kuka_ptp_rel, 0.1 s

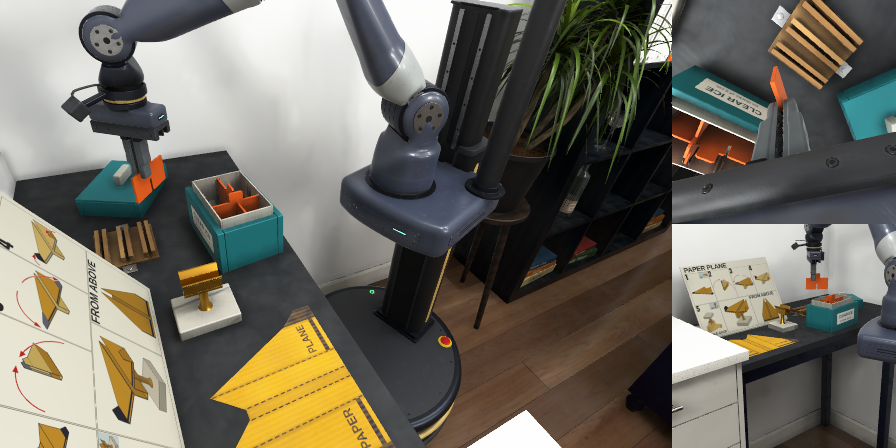R joints 30 44 68 0 67 -64, 525 -262 178, 1 0 -100, 56 -83 0, 3. Torso joints 538. Base. Camera 768 398 541, -63 -51 -59, -67 74 8

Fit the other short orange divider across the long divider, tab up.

PTP_REL {A1 0.24, A2 -2.75, A3 3.54, A4 0.05, A5 -0.61, A6 6.15}
GRIP(0.2)
